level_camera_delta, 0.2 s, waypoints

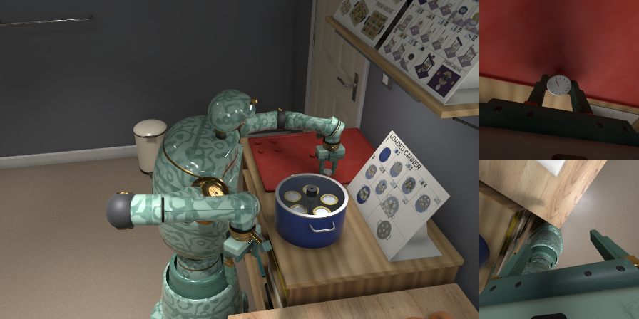R -3 905 853, 0 100 0, -57 0 -82, 110. L 356 1050 1517, -1 100 0, 99 1 16, 40. Base. Camera 1100, -1 54 84, 100 1 0

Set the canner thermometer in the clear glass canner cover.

R500500500 L500480500500500500461 B500500500
